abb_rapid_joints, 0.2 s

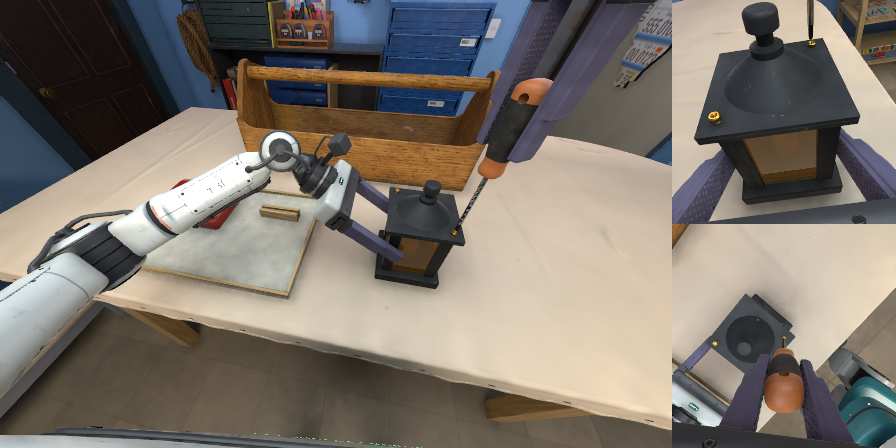R joints 150 31 -118 90 -41 98 115, 396 -166 303, 0 0 -100, -91 -42 0, 33. L joints 64 24 -62 93 -78 64 -42, 451 -93 84, -11 -81 -57, -99 14 0, 102. Torso joints 397. Base. Camera 150 5 416, 69 4 -72, 6 -100 0
T_ROB_R: MoveAbsJ [149.7,30.5,-118.5,90.3,-41.2,98.4,115.5], vmax, fine, tool0;
T_ROB_R: g_MoveTo 32.6;
T_ROB_L: MoveAbsJ [64.2,24.5,-61.5,92.7,-78.4,63.8,-42.3], vmax, fine, tool0;
T_ROB_L: g_MoveTo 101.8;
Set_torso [396.7];
Set_base [0.0,0.0,0.0];

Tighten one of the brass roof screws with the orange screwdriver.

T_ROB_R: MoveAbsJ [145.4,32.4,-111.7,90.5,-44.9,101.3,90.5], vmax, fine, tool0;
T_ROB_R: g_MoveTo 0.2;
T_ROB_L: MoveAbsJ [64.2,24.5,-61.5,92.7,-78.3,63.9,-42.3], vmax, fine, tool0;
T_ROB_L: g_MoveTo 88.0;
Set_base [-0.1,0.0,0.0];
